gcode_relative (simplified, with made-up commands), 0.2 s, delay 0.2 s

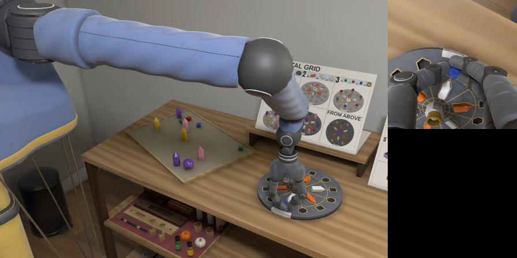R 588 -647 44, -1 -1 -100, -43 90 -1, 5, tips 0 -16 176, 15 4 176, -15 19 178. Base. Camera -412 -1238 981, 62 62 -48, 68 -73 -7

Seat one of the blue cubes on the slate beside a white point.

G91 G1 X0.1 Y0.4 Z-0.8 A0.2 B0.1 C1.1 S0.0
